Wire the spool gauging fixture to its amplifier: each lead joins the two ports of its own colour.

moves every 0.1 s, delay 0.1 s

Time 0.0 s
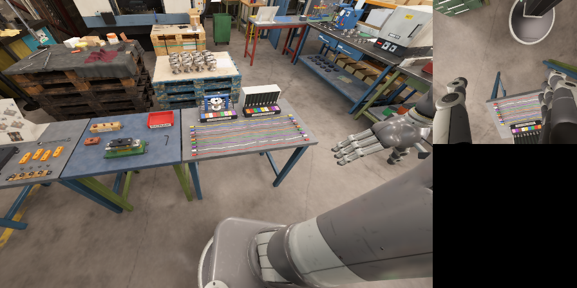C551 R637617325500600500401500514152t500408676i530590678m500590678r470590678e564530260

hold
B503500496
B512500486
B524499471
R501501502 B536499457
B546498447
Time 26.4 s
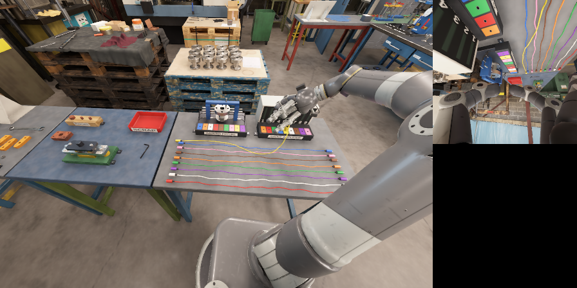C551 R563618392432568526462497408016t500480658i530624657m500519660r470625657e583541283

R441503499497494499500e484495505
R442502499497495499500e483495507
R440502499498495499500e483496509
R441502499498494498500e484498510
R442503499497494498500e485500513
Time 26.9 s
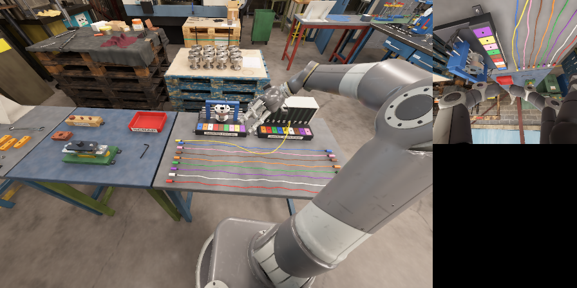C551 R531619391431571515472493404016t500480658i530624657m500519660r470625657e574539288

R441503500497495499500e486501515
R441503499497495499500e486502516
R441502498498495498500e485504517
R441502499498495498500
R442503500498495499500
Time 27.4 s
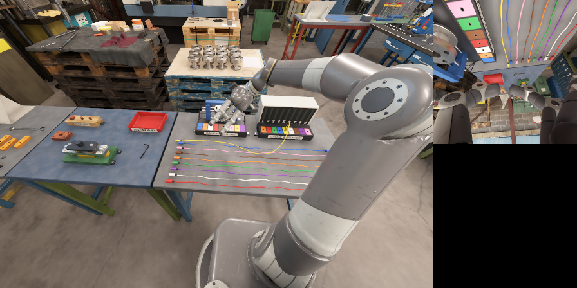C551 R501621390433574505481489403016t500480658i530624657m500519660r470625657e568540295

R447507500498495499500e477506521
R453509500498496499500e470504517
R454514500498497500500e465504516
R453522501499497500500e464507518
R454530503500497499500e466511520
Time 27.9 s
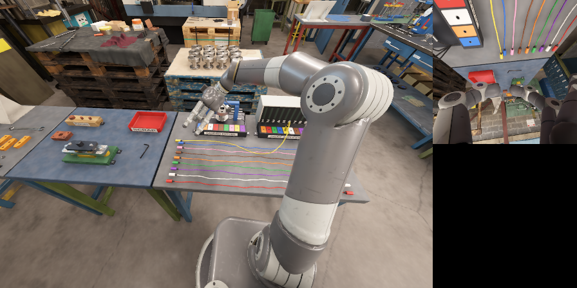C551 R470627390434575495490484402016t500480658i530624657m500519660r470625657e549545309

R458538504500498499500e470516522
R464543504500499500500e472518521
R472546505e471517518
R479543505e471515514
R484535504e474513510
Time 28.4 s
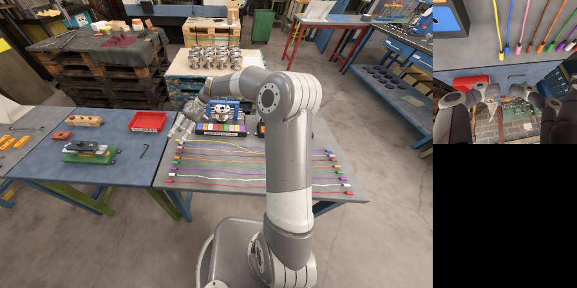C551 R449649392435576491493483402016t500480658i530624657m500519660r470625657e532554320

R490525503e479510506
R495516502e486506503
R497508501e493503501
R499503500
hold
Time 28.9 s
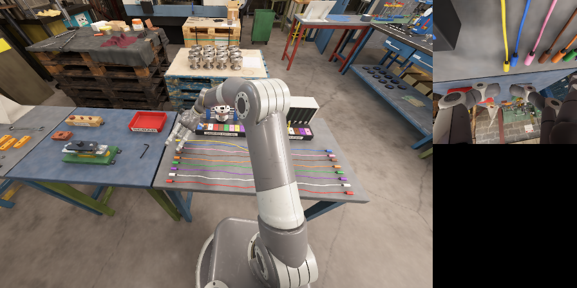C551 R445659393435576492493483402016t500480658i530624657m500519660r470625657e526557322

hold
hold
R501505498
R501510497499500500500
R501513496
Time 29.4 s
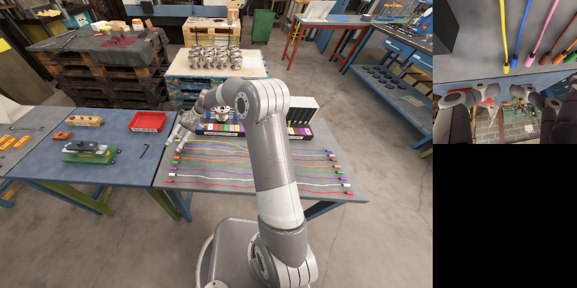C551 R445661393435576492493483402016t500480658i530624657m500519660r470625657e526557322

R502515495
R502517496500499500500
R501518499
R500514505
R501507510
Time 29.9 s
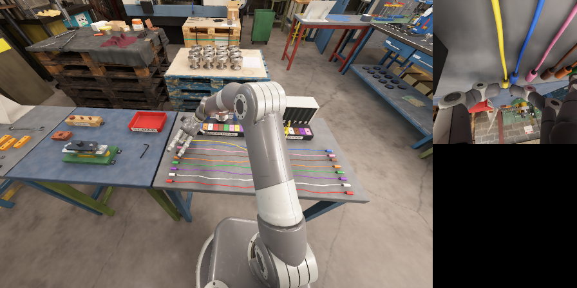C551 R445669392435575491494482402015t500480658i530624657m500518659r470625657e526560324

R501507511m500501502
R501507510
R501506507m500502503
R501504504
R500504502
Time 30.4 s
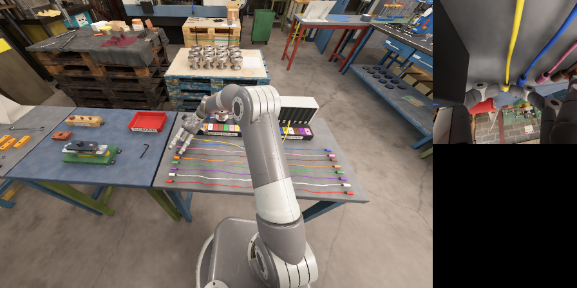C551 R446671397435575490494482402015t500480658i530624657m500518659r470625657e525565328

Rm500502502
hold
hold
hold
R500503501m500503503
R500503504
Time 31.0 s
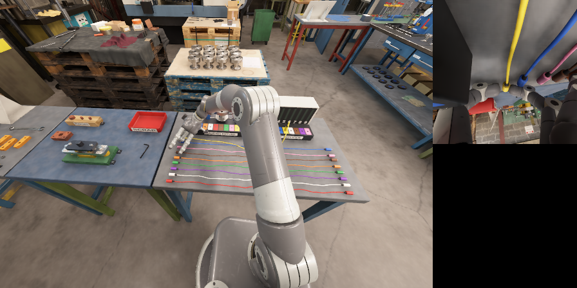C551 R446671397435575490493482402015t500480658i530624657m500517659r470625657e525565328

R500504505
R500503503m500502502
R500503501
R500503501t500499501
Rm500501500
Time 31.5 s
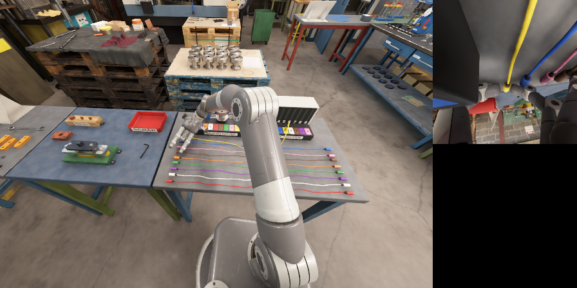C551 R446671399435575491494482402017t500480657i530625656m500520661r470625657e524566329

Rm500499500
Rt500501501m500499499
Rt500504501m500498499
hold
hold
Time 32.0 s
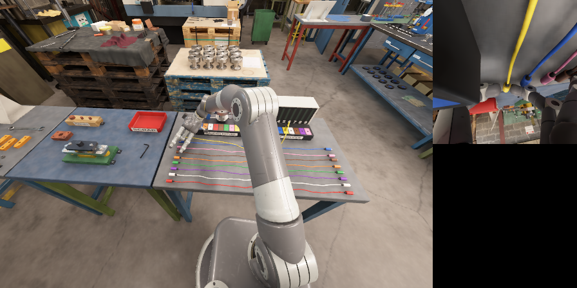C551 R446671399435576491493483402014t500482657i530626656m500519661r470625657e524566329

Rt500503500
Rt500503500
Rt500503500
Rt500503500
Rt500503500
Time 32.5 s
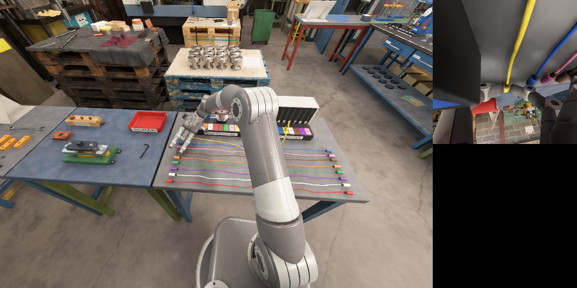C551 R446671399435576491493483402010t500486657i530626655m500519660r470625657e524566329

Rt500498500
Rt500504497i500496504m500488494r500497503
Rt500513491i500493506m500474484r500493506
Rt500521485m500466474r500493506
R500501500i500493506r500492506
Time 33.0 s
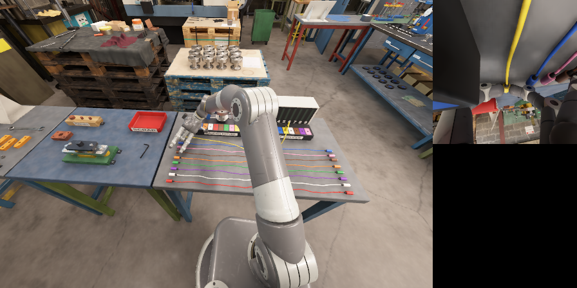C551 R446671399435576491493482402008t500487657i530625656m500517660r470622659e524566329

R500499500t500522484i500493506m500465475r500492506
R501495500i500493506r500492506
R503490500i500492506m500465474r500492505
R505485500t500522483i500492506r500492505
R506481500t500520485i500492506m500468477r500492505
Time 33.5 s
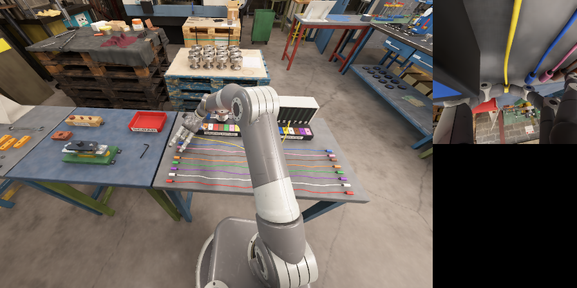C551 R447668399435576491493482402007t500487658i530617663m500517660r470608669e525564327

R507480500t500517487i500492505m500472481r500492505
R507482499t500514490i500492505m500477486r500492505
R506487499t500511493i500492505m500482490r500493504
R504492500i500492505m500483490r500497501
R502496501i500492505r500501499
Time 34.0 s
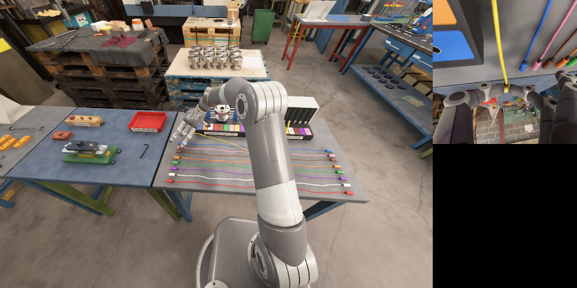C551 R450660399435576491493483402007t500487658i530606670m500517660r470598676e527560324

R501498500i500492504r500502499
Rr500499500
Rr500499500
Ri500497501
R503498500500499498500r500498500
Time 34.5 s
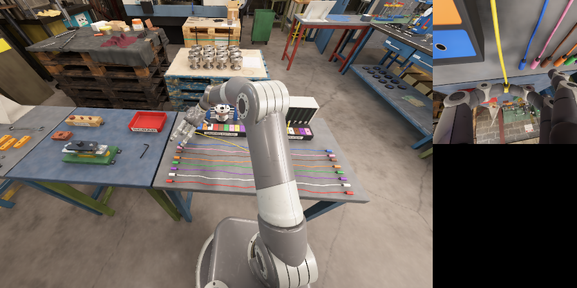C551 R451659399435576491493483402007t500487658i530595676m500517660r470597676e527560324

R507495501501498495500
R512492501502497492500
R516489501503496488500
R522484502505495484500
R527480502506493480500t500513491i500501500m500480488
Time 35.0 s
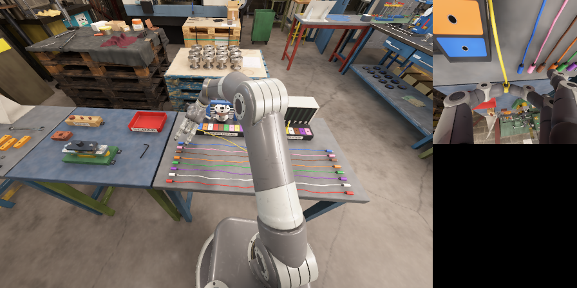C551 R459654399450586491497489401007t500487658i530594677m500517660r470594676e523556319

R531480503506492478500t500515489m500476485
R533481504506493477500t500518487m500473482
R534484503506493476500t500520485m500470479
R535487502507492476500t500522483m500467476
R536491503507492476500t500522482m500465474
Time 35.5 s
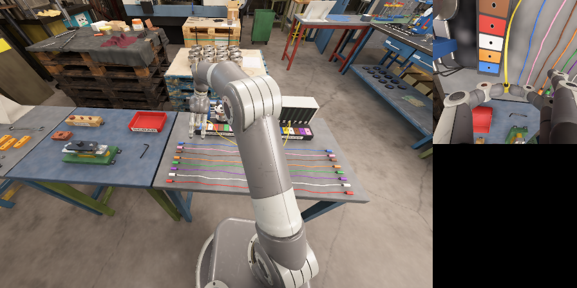C551 R478645401491600499509500400007t500487658i530595676m500517660r470595676e516551312

R538493503506492476500e490496490
R539496502506492476500
R539498502506493477500
R539498502507493477500
R539498502507492476500
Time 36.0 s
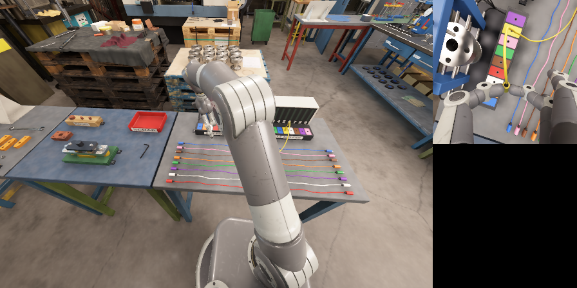C551 R500643403532594513525505403007t500487658i530595677m500517660r470595676e511549305

R538499501506493477500e474501484
R536500502506493478500e463506481
R534501502506493479500e457511479
R535503503506494480500e453518480
R533505505505494482500e453525485
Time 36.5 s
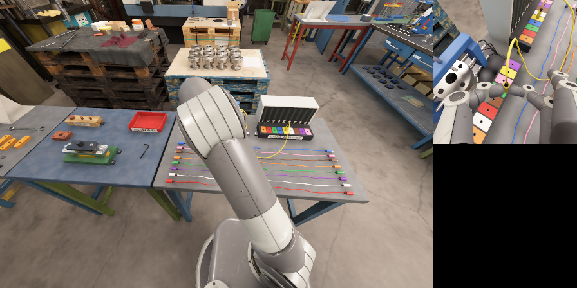C551 R521643405562573528539503408007t500487658i530595677m500517660r470595676e493553296

R527510508504496486500e459529492
R519512508503497490500e470527499
R511511507e483518503
R504507504t500522483i500499500m500466476r500499501
Rt500519486i500497501m500471481r500496502
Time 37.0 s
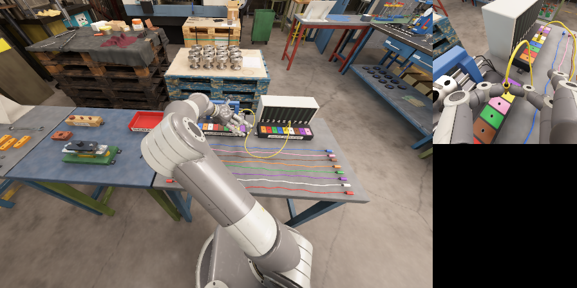C551 R530647409571562534544500410007t500487658i530595677m500517661r470595676e480563295

R501501500t500516488i500494502m500475485r500492503
Rt500513491i500494502m500480489
Rt500511492i500497501m500483490r500498501
R500501500i500502499r500503499
R500503500i500504499r500505498
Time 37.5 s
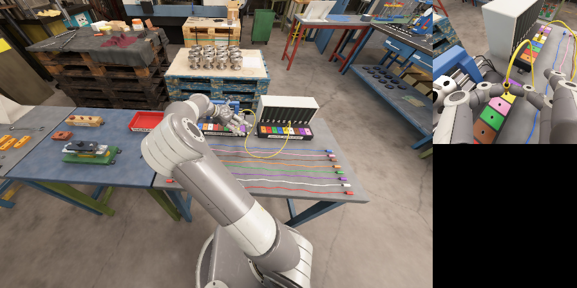C551 R530648409571562535544500410007t500487658i530589678m500517661r470589678e480563295

R500506499
R501507499i500503499r500503499e494507500
R501507499e492508500
R501508499e494507500
R501508499500500499500
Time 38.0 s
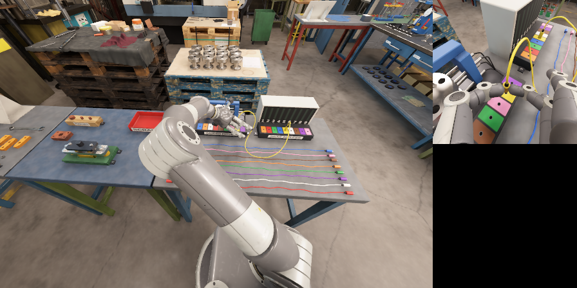C551 R530651408571562534544500410007t500487658i530594677m500517661r470593677e477567295

R501507499
R500506499
R500505500e494506500
R500505500e493508499
R500504500e494507499
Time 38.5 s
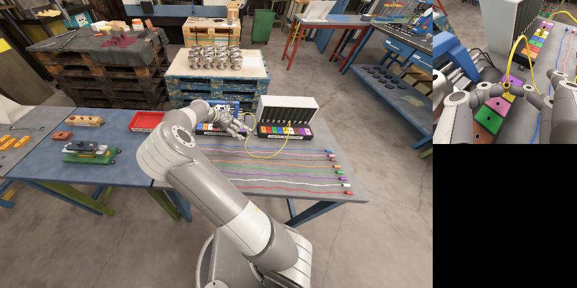C551 R530655408571561535544500410007t500487658i530594677m500517661r470593677e474570295

R500504499e494507499
R500503499e494506499
R500503500t500512491i500501499m500481489r500501500e495506499
R500503500t500514490m500477486e495506499
Rt500516488m500474483e496505499
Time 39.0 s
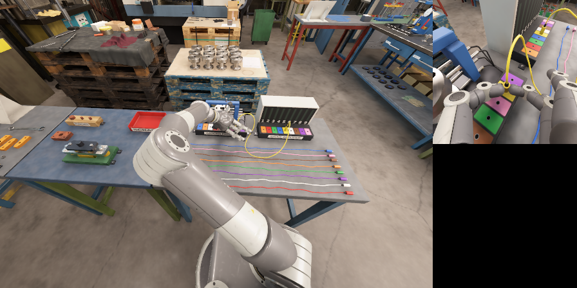C551 R530656408571561535544500410007t500487658i530594676m500517661r470594677e471573295

Rt500518486m500471480
Rt500520484m500468477
Rt500522483m500465474
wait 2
R500503500e497504499
R500504500e495507499
